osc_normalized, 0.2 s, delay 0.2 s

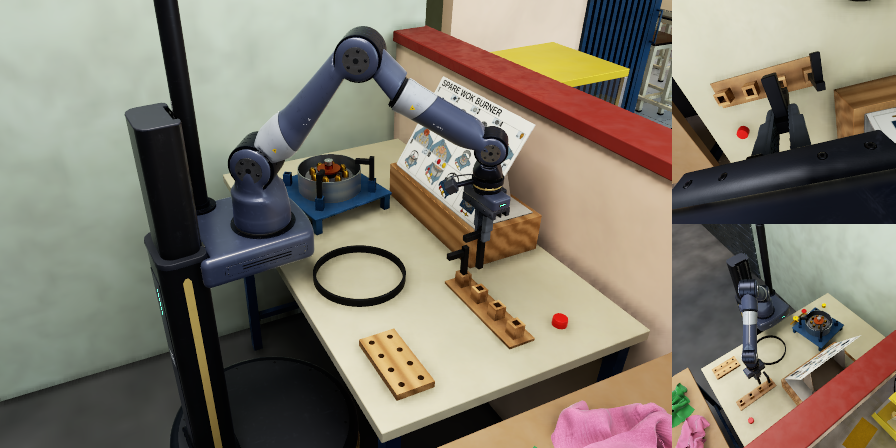R 468 -355 196, 2 0 -100, 4 100 0, 14. Base. Camera -369 -1248 965, 39 76 -53, 88 -47 -2

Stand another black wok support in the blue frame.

[-0.062, 0.243, 0.091, -0.001, 0.003, 0.215, 1.00, 0.000, 0.000, 0.000]
